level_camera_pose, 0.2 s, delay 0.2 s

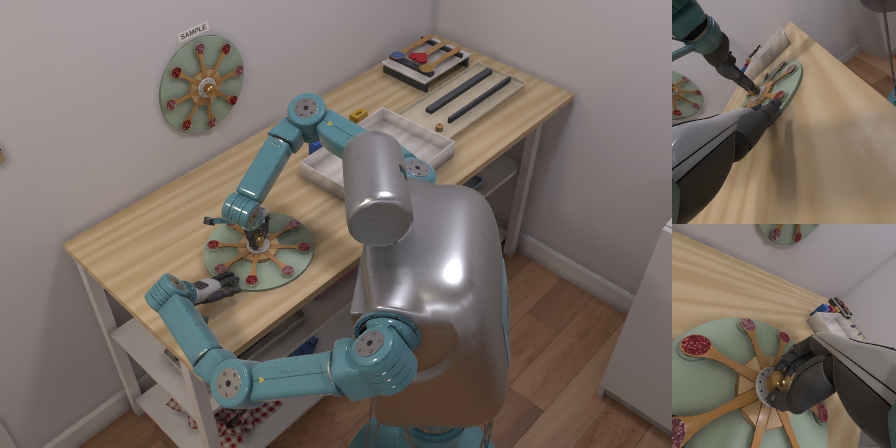R -225 1279 1307, -1 100 0, 26 0 97, 29, tips 13 25 125, 24 68 125, 6 68 126. L -320 1332 1111, 2 100 8, -43 8 -90, 30, tips 56 -104 74, 27 -143 96, 4 -154 102. Base. Camera 2120, -1 68 73, 100 2 0
R444820577499600500526500597029t500500500i500500500m500500500 L420833528502600508457508410030t500500500i500500500m500500500 B500500500

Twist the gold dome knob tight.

R443820577500600500482500598036t500496500i500504500m500503500 L420835527501600503457504410015t500501500i500500499m501513512
